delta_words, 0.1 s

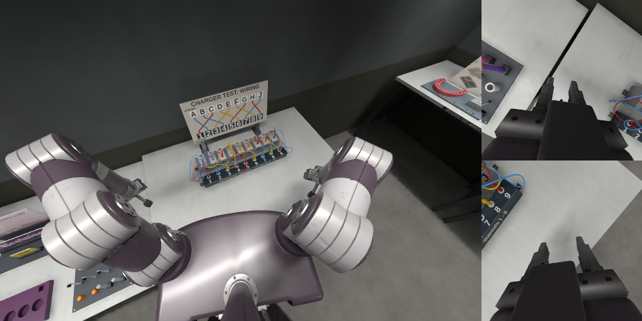R 356 736 361, 18 89 41, 95 -5 -30, 56. L -482 727 285, -34 88 32, 69 0 72, 32. Base. Camera 911, 0 85 53, 100 0 0

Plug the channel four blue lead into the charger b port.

R right 53 up 5 near 12 tipaway 2 cw 18 L right 0 B500500500
